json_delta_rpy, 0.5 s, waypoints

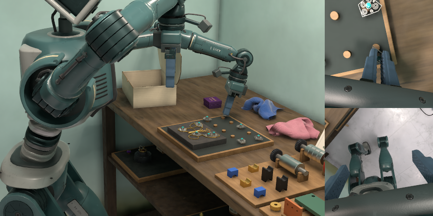R 323 -141 1171, 0 0 -100, 0 -100 0, 110. L 518 432 865, -26 -9 -96, -7 99 -8, 8. Base. Camera 354 -1452 1567, -4 94 -35, 100 4 1

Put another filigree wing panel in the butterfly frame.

{"right": {"position": {"x": -0.1, "y": -0.2, "z": 0.1}}, "left": {"position": {"x": -14.6, "y": -19.1, "z": 35.7}, "rotation": {"roll": -3.9, "pitch": -6.7, "yaw": -27.3}, "grip": 0.06}, "base": {"forward": 0.0, "left": -0.1, "turn_left": 0.0}}
